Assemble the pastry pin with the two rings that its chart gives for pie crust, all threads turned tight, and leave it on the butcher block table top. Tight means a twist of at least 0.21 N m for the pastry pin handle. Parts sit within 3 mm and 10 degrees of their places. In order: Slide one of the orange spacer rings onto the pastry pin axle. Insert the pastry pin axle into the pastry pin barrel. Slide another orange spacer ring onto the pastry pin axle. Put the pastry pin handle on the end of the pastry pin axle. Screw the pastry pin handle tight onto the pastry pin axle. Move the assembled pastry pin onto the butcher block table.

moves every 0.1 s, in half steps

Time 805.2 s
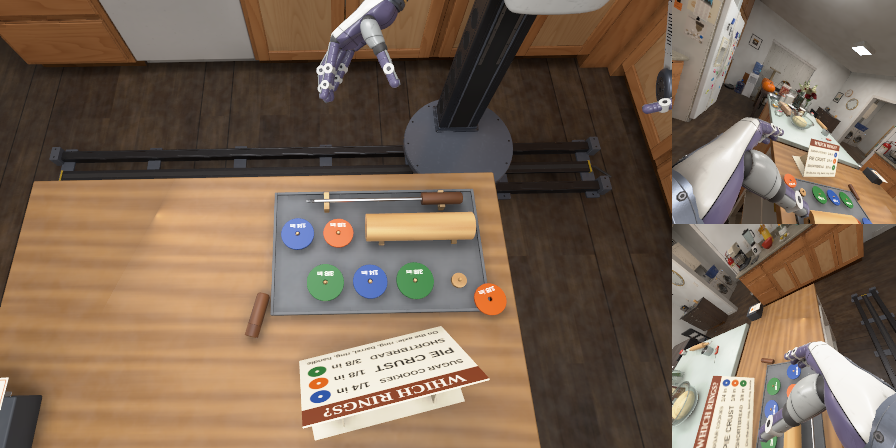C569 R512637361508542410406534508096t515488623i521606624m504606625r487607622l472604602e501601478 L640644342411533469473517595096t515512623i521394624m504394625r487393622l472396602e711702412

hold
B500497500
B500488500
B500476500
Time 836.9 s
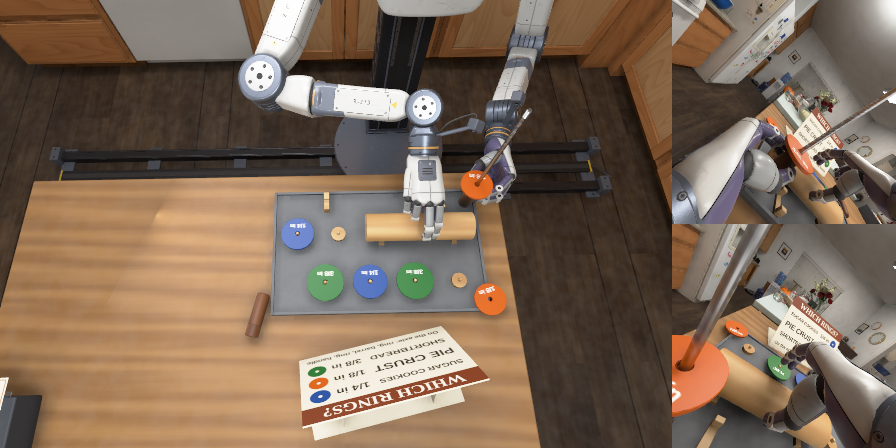C569 R549701328500593463500463407075t515502624i524592625m506592625r490540566l478539559e468672392 L576701346418499443443500582021t515468624i523432625m508432625r490457556l478458550e635722466

R499534498
R499534498i500501500
R500530500
R500522500
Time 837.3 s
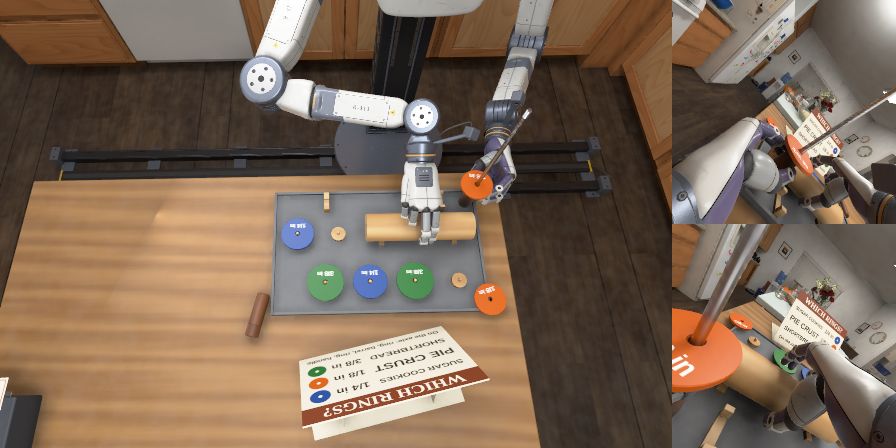C569 R548708328500593463500463407076t516501624i524592625m506592625r490540566l478539559e468675393 L576701346418499443443500582021t515468624i523432625m508432625r490457556l478458550e635722466

R501512497
R501506497
hold
R500502500t499502500i500498500m500499500
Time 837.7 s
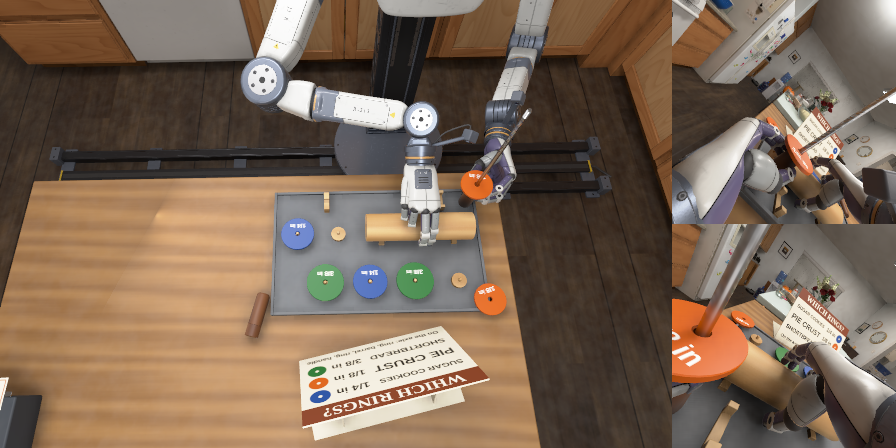C569 R549709328500593463500463407076t515501624i524593625m506592625r490540566l478539559e468675394 L576701346418499443443500582021t515468624i523432625m508432625r490457556l478458550e635722466

Rt499506500i500494500m500495500
hold
Rt500505500i500494500m500495500
Rt500505500i500494500m500495500
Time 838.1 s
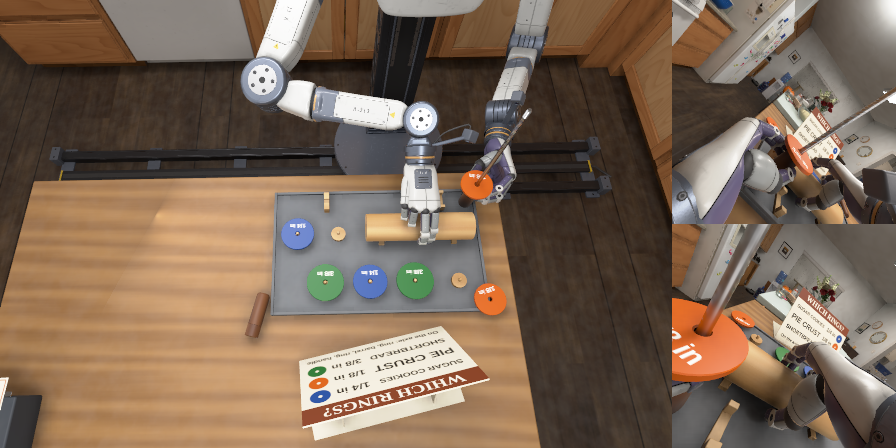C569 R549709328500593463500463407064t515507624i523586625m506587625r490540566l478539559e468675394 L576701346418499443443500582021t515468624i523432625m508432625r490457556l478458550e635722466

Rt500505500i500494500m500495500
Rt500505500i500495500m500495500
Rt500505500i500500501m500495500
Rt500501500i500499500m500499500
Rt501516499i499491500m500493499r500500498l501501499
Rt502531494i499483498m500485497r500500497l501501497
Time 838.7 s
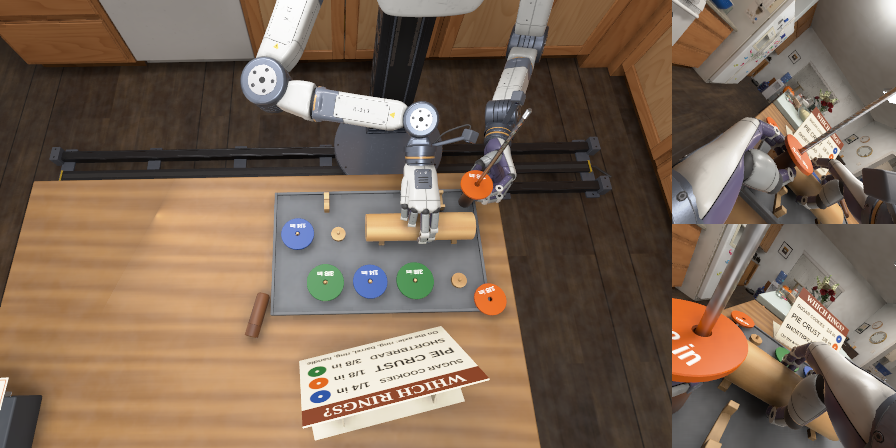C569 R549709328500593463500463407056t515512624i524583626m506583625r490540566l478539559e468675394 L576701346418499443443500582021t515468624i523432625m508432625r490457556l478458550e635722466

Rt503540490i498479497m499480495
Rr500500497
Rt504540488i498477495m499479494r500500497l501500498
Rl501501498
Ri499477496r500500497l500500498
Rl500500498
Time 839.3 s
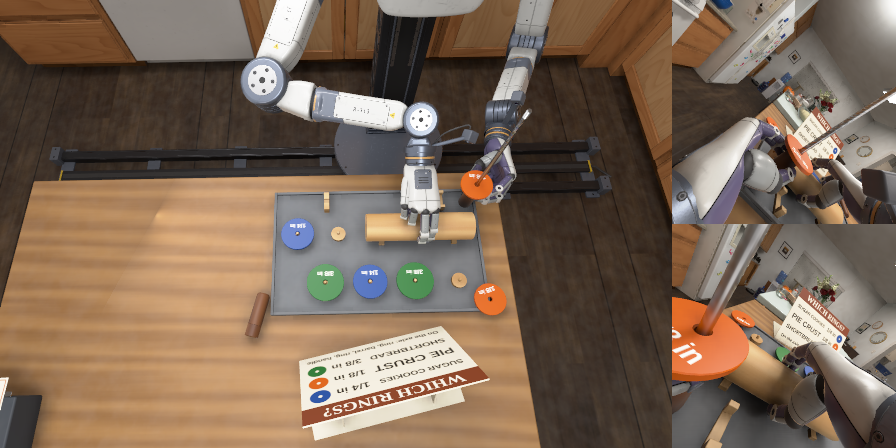C569 R549710328500593463500463407053t515514624i524581625m506582625r490540560l479540554e468675394 L576701346418499443443500582021t515468624i523432625m508432625r490457556l478458550e635722466

Rr500501497l500500498
hold
hold
R500498500r500501498l500501499
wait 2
R494484501r499501499l500501499 Li498520493m498521491
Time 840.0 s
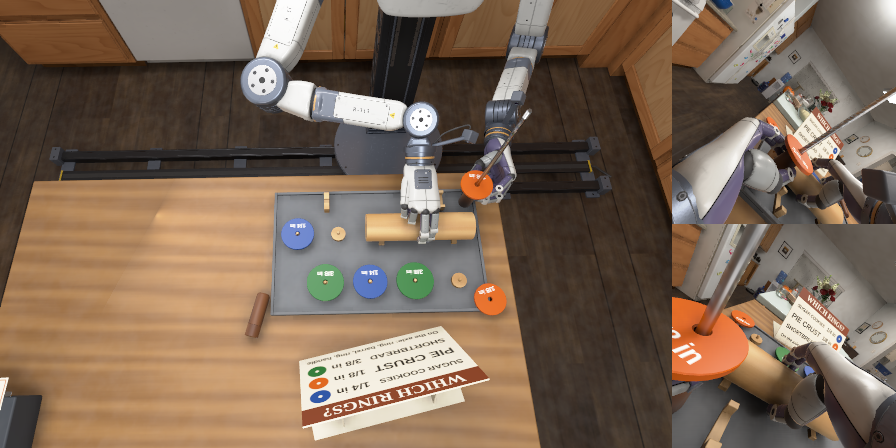C569 R548710328500593463500463407053t515514624i524581625m506582625r490542557l478541552e468675394 L576701346418499443443500582021t515468624i523432625m508432625r490457556l478458550e635722466

R485468500498498501500
R476450499495496504500
R472440501494494507500e471464499 L500508500
R468436501488490514500e464458502
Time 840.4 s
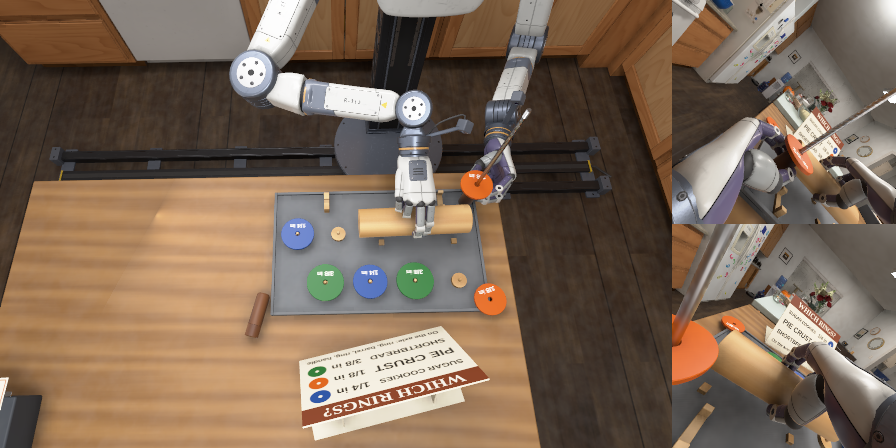C569 R544700328499592460504460408053t515513624i524581625m506581625r490542556l478542551e464671394 L576701346418499443443500582021t515468624i524432625m507432625r490457556l478458550e635722466

R466434502483484520500e459456507
R462434503479480526500e455456511
R462432503479478526500e454458515
R460432502479480526500e450454519
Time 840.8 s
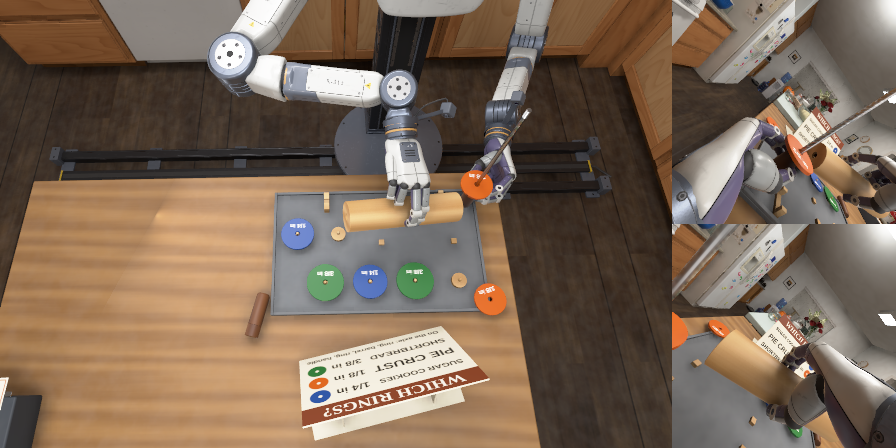C569 R536686328490584447525450417053t516513624i524581625m506581625r490542556l478542551e455663396 L576701346418499443443500582021t515468624i524432625m507432625r490457556l478458550e635722466

R461434501479480526500
R462434503479480526500t502541488
R465434504479478526500
R469432504479478526500
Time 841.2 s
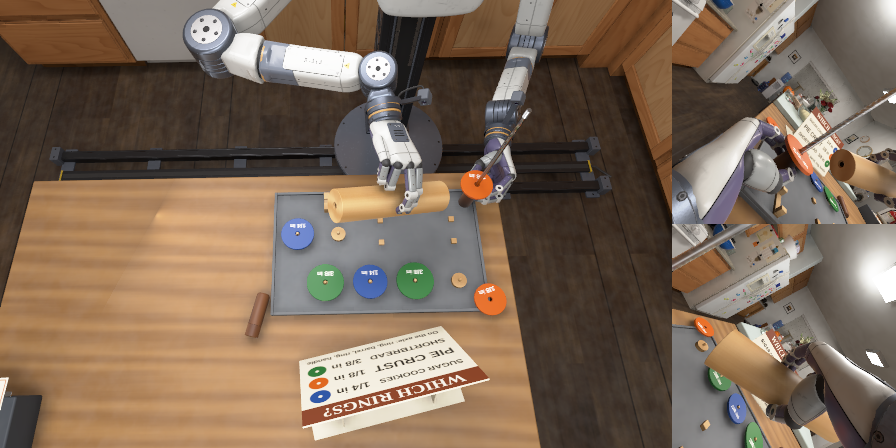C569 R528673329484572433546445430053t516513624i524581625m506581625r490542556l478542551e445654401 L576701346418499443443500582021t515468625i524432625m507432625r490457556l478458550e635722466

R474432505479478526500
R482432508479480526500e468460527
R487432510479480526500e472458525
R496430510479480526500e476460521
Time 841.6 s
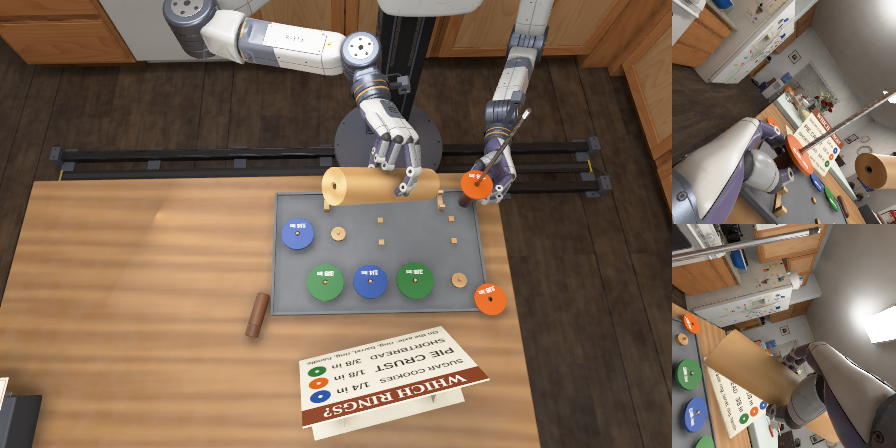C569 R524659330482558421565447446053t516513624i524581625m506581625r490542556l478542551e438646407 L576701346418499443443500582021t515468625i524432625m507432625r490457556l478458550e635722466

R503428512479478526500e484462518
R513426514479478526500e488462512
R520426517479478526500t501541488m500481495e493460509
R530426520479480526500
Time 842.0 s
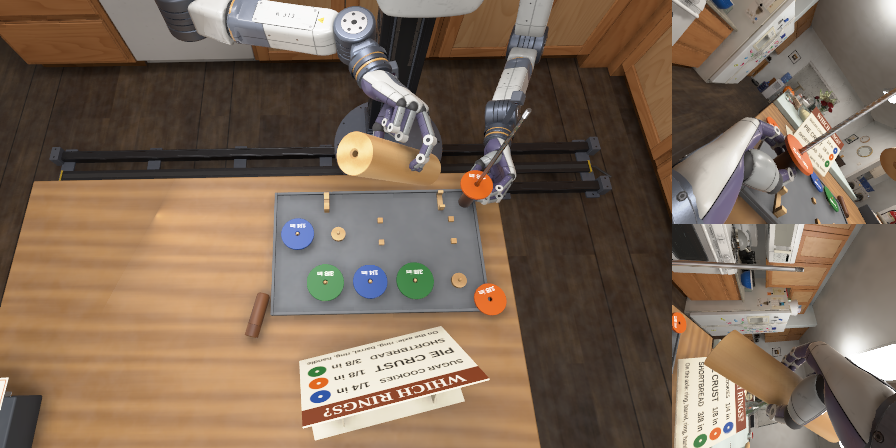C569 R527644332485542411581454465053t516513624i524581625m507581625r490542556l478542551e436639410 L576701346418499443443500582021t515468624i524432625m507432625r490457556l478458550e635723466

R539424520479480526500
R551422522479478526500
R558420523479478526500
R561420526479478526500
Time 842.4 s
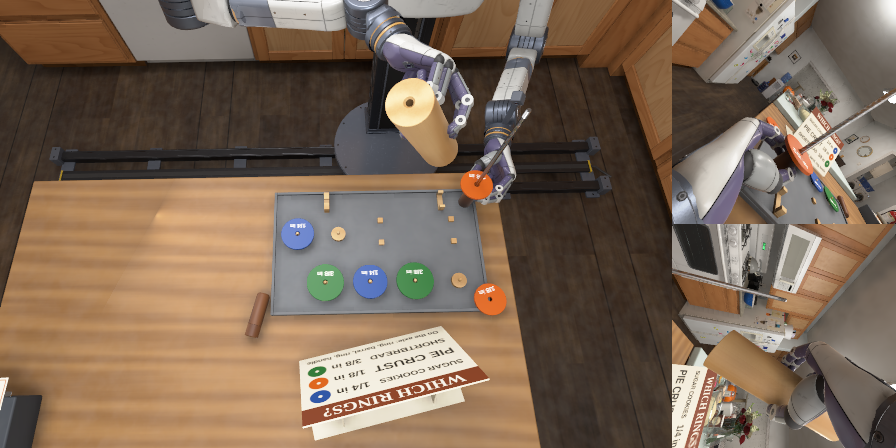C569 R538627337493526404593466484053t516513624i524581625m507581625r490542556l478542551e438630408 L576701346418499443443500582021t515468624i524432625m507432625r490457556l478458550e635723465

R561420526478478525500e527436486
R561420526478478525500e526436489
R560420524479480526500e531432491
R561422526479480526500e533432495
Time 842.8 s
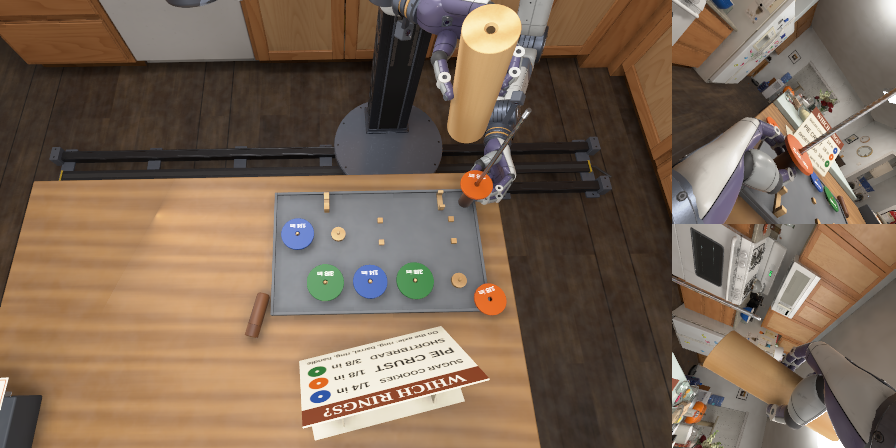C569 R551611342504511401599483502053t516513624i524581625m507581625r490542556l478542551e444618405 L576701346418499443443500582021t515468624i524432625m507432625r490457556l478458550e635722466

R560422524479480526500e531428502
R550434520483482520500e527440506
R539448514487486516500
R523468508491492510500
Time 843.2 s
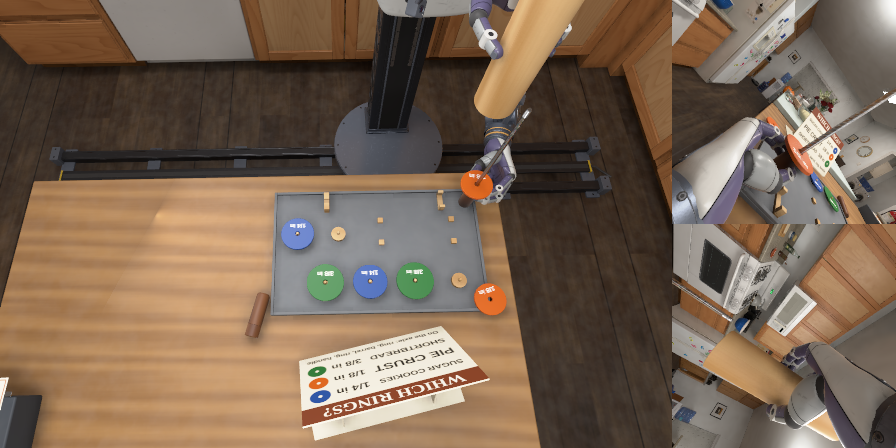C569 R561598346514501401599498514053t515513624i524581625m507581625r490542556l478542551e450605406 L576701346418499443443500582021t515468624i524432625m507432625r490457556l478458550e635722466

R512484503495494504500
R503496501498498501500
hold
hold
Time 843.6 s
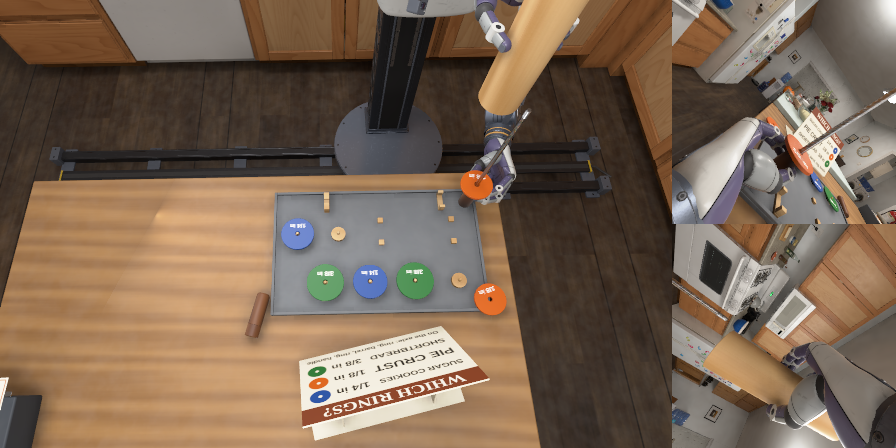C569 R561597346515500401599500515053t515513624i524581625m507581625r490542556l478542551e451603406 L576701346418499443443500582021t515468624i524432625m507432625r490457556l478458550e635722466

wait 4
R499500498
hold
hold
hold
R517504499
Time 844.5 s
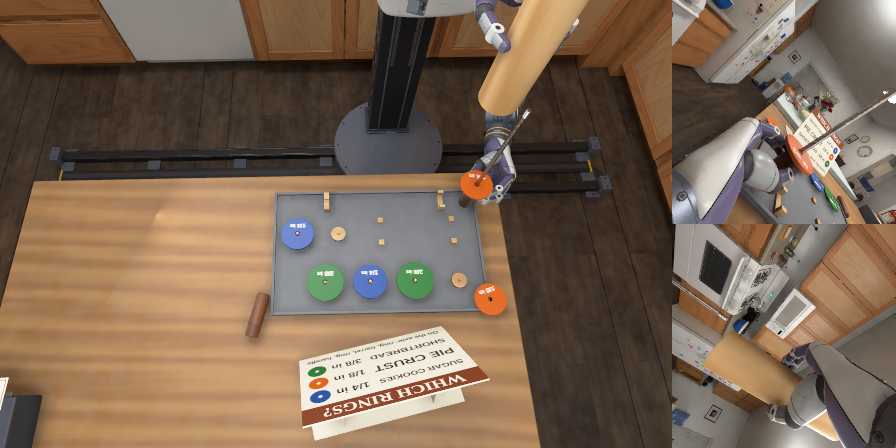C569 R561597346515500401599500515053t515513624i524581625m507581625r490542556l478542551e450604406 L576701346418499443443500582021t515468625i524432625m507432625r490457556l478458550e635722466

R534510498
R551518498
R553518497
R548516499
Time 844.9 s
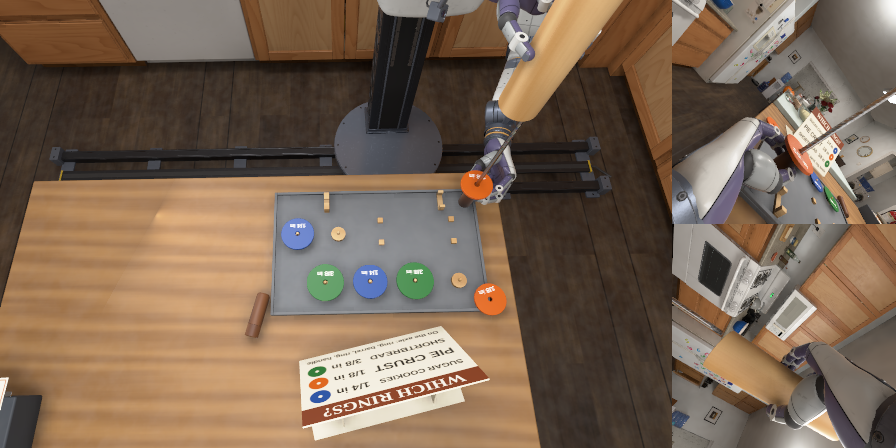C569 R571601346515500401599500515053t515513624i524581625m507581625r490542556l478542551e458604400 L576701346418499443443500582021t515468625i524432625m507432625r490457556l478458550e635722466

R537510500
R522508500
R510504498
R502504499
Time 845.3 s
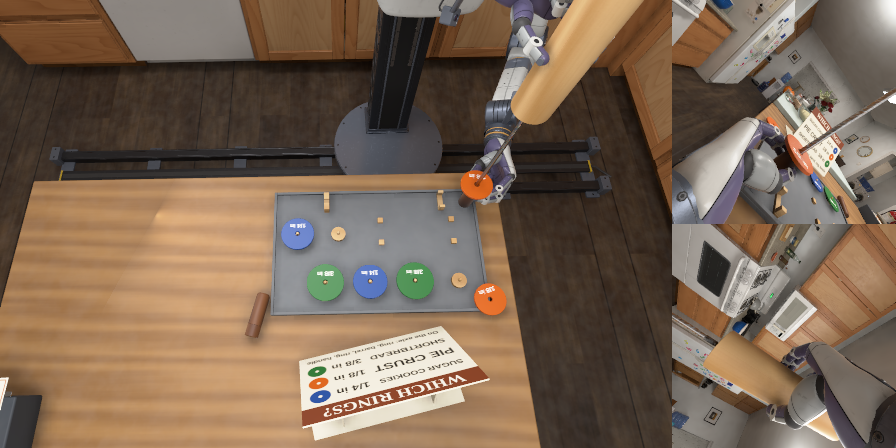C569 R575602345515500401599500515053t515513624i524581625m507581625r490542556l478542551e462605396 L576701346418499443443500582021t515468625i524432625m507432625r490457556l478458550e635722466

R500508500
R500514500
R500516500
R500514500
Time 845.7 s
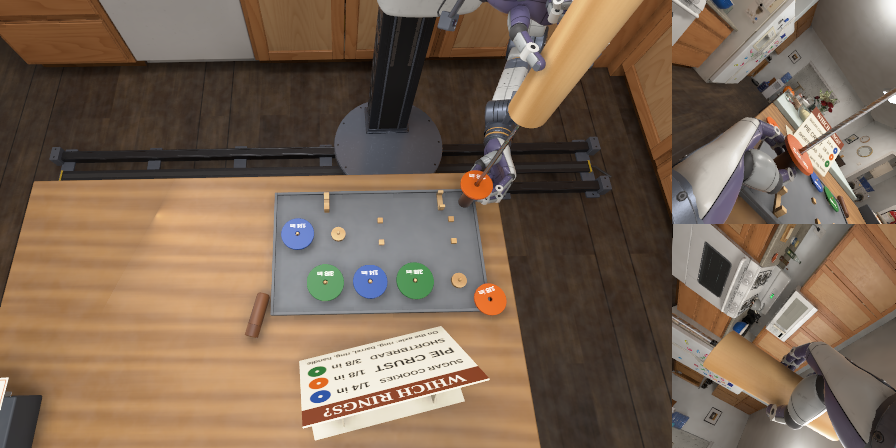C569 R575605346515500401599500515053t515513624i524581625m507581625r490542556l478542551e462606395 L576701346418499443443500582021t515468625i524432625m507432625r490457556l478458550e635722466

R500510500
R501506497
hold
Lt502465484
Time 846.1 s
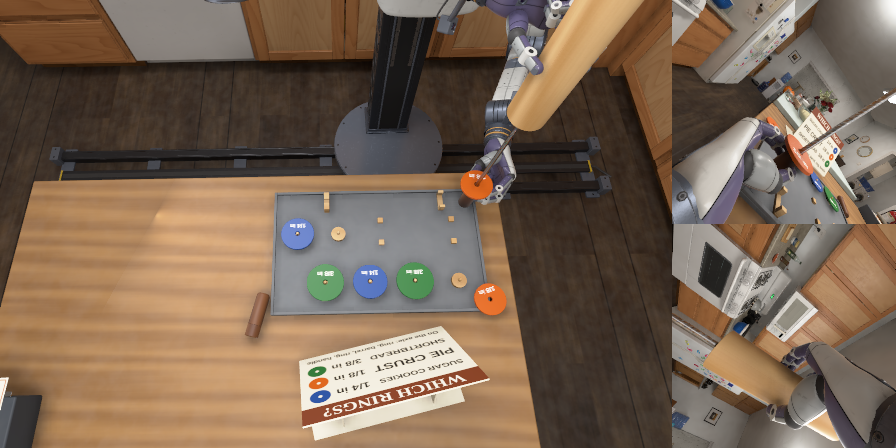C569 R575606346515500401599500515053t515513624i524581625m507581625r490542556l478542551e462608395 L576701346418499443443500582021t515468625i524432625m507432625r490457556l478458550e635722466

R500500500
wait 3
R500524500e498510496
R500552500e499530487
R499578498e498552479
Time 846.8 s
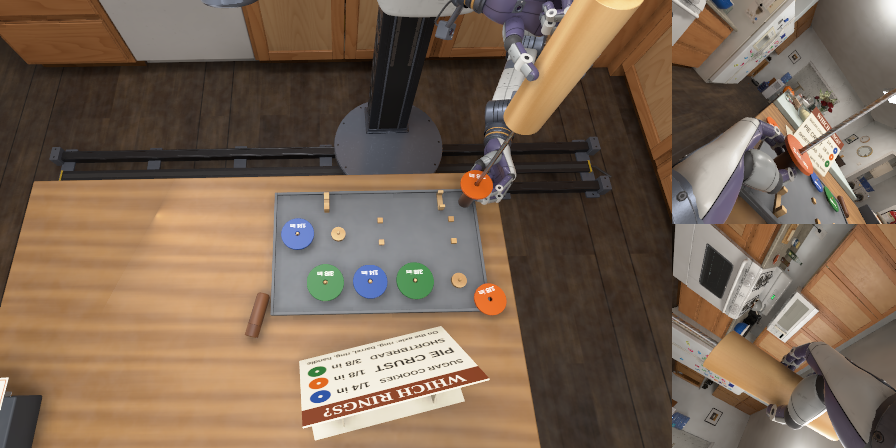C569 R575611346515500401599500515053t515513624i524581625m507581625r490542556l478542551e462610394 L576701346418499443443500582021t515468625i524433625m507432625r490457556l478458550e635722466

R499586498e499566477
R499594498e498570479
R502594499e503570481
R502592499e500574485
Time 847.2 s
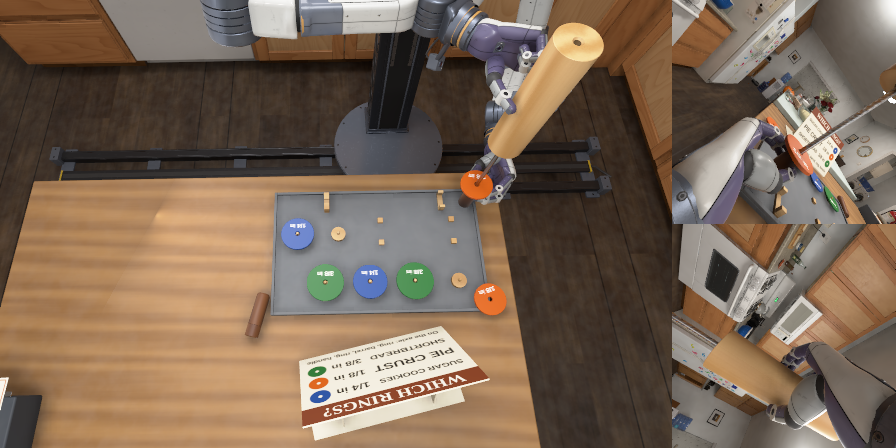C569 R575629345515500401599500515053t515513624i524581625m507581625r490542556l478542551e462624389 L576701346418499443443500582021t515468625i524433625m507432625r490457556l478458550e635722466

R502592499e502572488
R500594500e503576492
R500594500e500574496 Le499498503
R500594500e500574500
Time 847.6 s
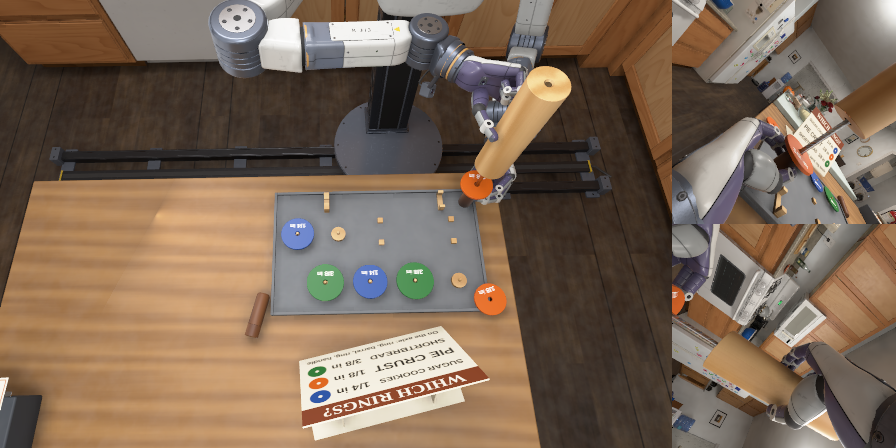C569 R575649345515500401599500515053t515513624i524581625m507581625r490542556l478542551e462640388 L576701346418499443443500582021t515468625i524433625m507433625r490457556l478458550e635722466

R500590500e502572504
R500576500e502562506
R500558500e502546506
R502536499e503526503
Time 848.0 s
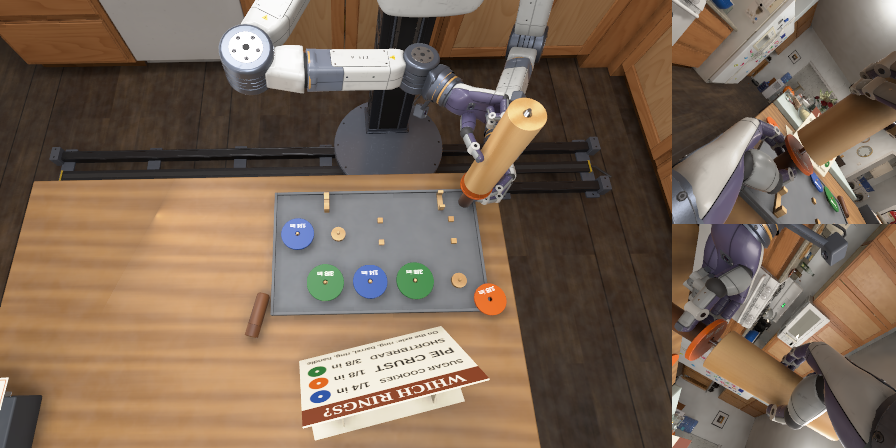C569 R575664345515500401599500515053t515513624i525581625m507581625r490542556l478542551e463652389 L576701346418499443443500582021t515468625i524433625m507433625r490457556l478458550e635722466

R502522499
R500510500
Rt503541488
hold
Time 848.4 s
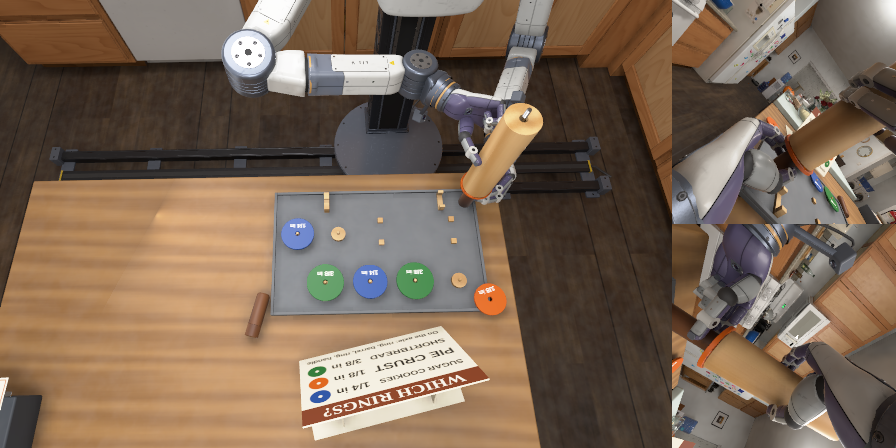C569 R575667346515499401599499515053t515513624i524581625m507581625r490542556l478542551e463654389 L576701346418499443443500582021t515468625i524433625m507432625r490457556l478458550e635722466

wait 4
Lt500481494i499510497m498511496
Lt501500500i500501500m500501500
Lt500502500i500498500m500498500
Lt500504500i500496500m501496500
